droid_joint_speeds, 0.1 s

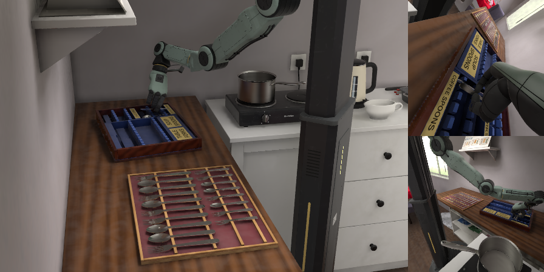R joints 23 46 44 32 -109 -148, 668 -140 61, 28 11 -95, -56 82 -7, 0, tips 23 44 129, 25 66 130, 8 53 77, -13 50 69. Torso joints 754. Base. Camera -508 1581 813, 44 -81 -39, -88 -48 0

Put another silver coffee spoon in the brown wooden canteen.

[0.00, 0.04, -0.22, -0.03, 0.15, -0.09, 1.00, -0.010, -0.005, 0.004, -0.002, 0.010, 0.006, 0.000, 0.000, 0.000, 0.000, 0.000, 0.000, 0.000, 0.000, 0.000, 0.00]
